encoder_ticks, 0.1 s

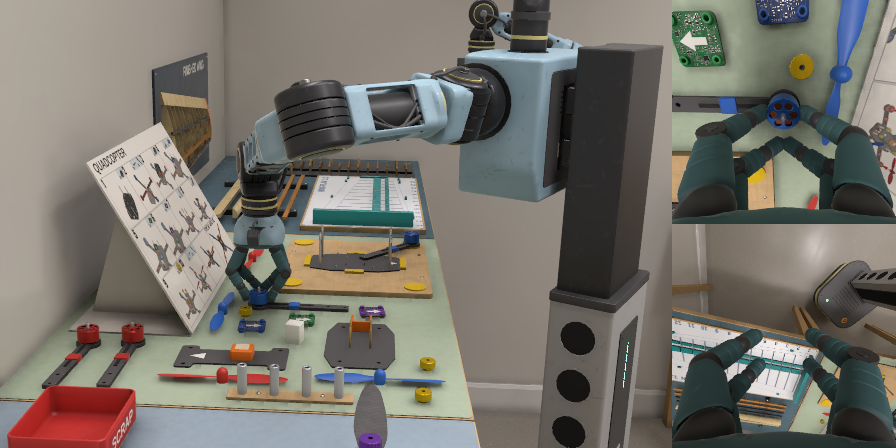R joints 121 98 -95 120 -80 115 70, 326 -423 254, 0 0 -100, -70 71 0, 42, tips 19 -29 131, 19 29 131, -19 29 131, -19 -29 131. L joints 104 81 -126 123 -100 71 73, 367 329 24, -1 0 -100, 86 51 -1, 25, tips 19 20 130, 19 -21 131, -19 -6 126, -19 6 126. Torso joints 722. Base. Camera -494 1422 509, 53 -81 -26, -84 -55 2
3429,3163,972,3416,1139,3353,2845,42,19,-29,131,19,29,131,-19,29,131,-19,-29,131,3234,2966,618,3443,912,2855,2882,25,19,20,130,19,-21,131,-19,-6,126,-19,6,126,722,0,0,2048

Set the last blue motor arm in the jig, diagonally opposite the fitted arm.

3429,3163,972,3416,1139,3353,2845,42,19,-30,131,19,29,131,-19,29,131,-19,-29,131,3249,2972,633,3454,926,2882,2899,10,19,4,125,19,4,120,-19,2,122,-19,-1,122,722,0,0,2048
